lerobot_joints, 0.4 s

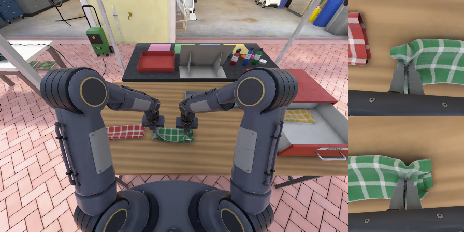R joints -25 42 -6 105 -22 43 41, 432 -68 52, 0 -1 -100, -5 -100 1, 3. L joints -25 40 -13 105 -18 42 26, 442 107 55, 0 1 -100, -6 -100 -1, 5. Torso joints 465. Base. Head 0 52. Camera 48 0 693, 62 0 -78, 0 -100 0
{"right_j1.pos": -25.3, "right_j2.pos": 42.0, "right_j3.pos": -6.0, "right_j4.pos": 104.8, "right_j5.pos": -22.3, "right_j6.pos": 43.1, "right_j7.pos": 41.2, "right_grip.pos": 2, "left_j1.pos": -25.3, "left_j2.pos": 40.1, "left_j3.pos": -12.8, "left_j4.pos": 105.4, "left_j5.pos": -18.0, "left_j6.pos": 42.1, "left_j7.pos": 25.9, "left_grip.pos": 4, "t1.pos": 465.3, "forward.pos": 0.0, "left.pos": 0.0, "turn_left.pos": 0.0, "pan.pos": -0.1, "tilt.pos": 51.6}

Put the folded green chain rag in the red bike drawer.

{"right_j1.pos": -25.4, "right_j2.pos": 41.7, "right_j3.pos": -5.9, "right_j4.pos": 104.6, "right_j5.pos": -22.1, "right_j6.pos": 43.7, "right_j7.pos": 41.1, "right_grip.pos": 5, "left_j1.pos": -25.3, "left_j2.pos": 39.7, "left_j3.pos": -12.6, "left_j4.pos": 105.1, "left_j5.pos": -18.0, "left_j6.pos": 42.8, "left_j7.pos": 25.7, "left_grip.pos": 0, "t1.pos": 465.3, "forward.pos": -0.1, "left.pos": 0.0, "turn_left.pos": 0.0, "pan.pos": -0.1, "tilt.pos": 51.5}
